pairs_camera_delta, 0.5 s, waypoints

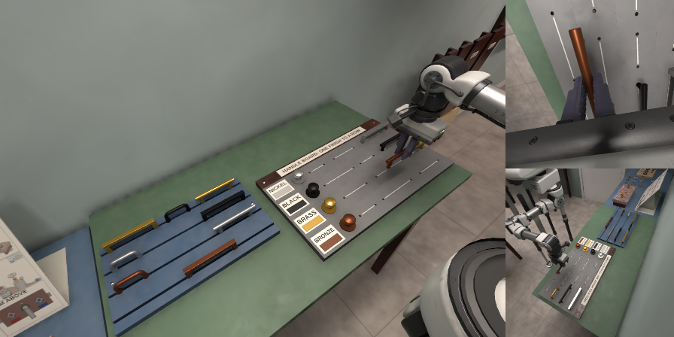R 419 -46 681, 7 69 72, -54 -59 60, 11. Base. Camera 613, -8 -70 -71

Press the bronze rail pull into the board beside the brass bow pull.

position x=+115 y=-14 z=+30 rotation rx=+0.2 ry=+0.2 rz=-0.2 grip=-11 | base forward=+0 left=+0 turn_left=+0.0
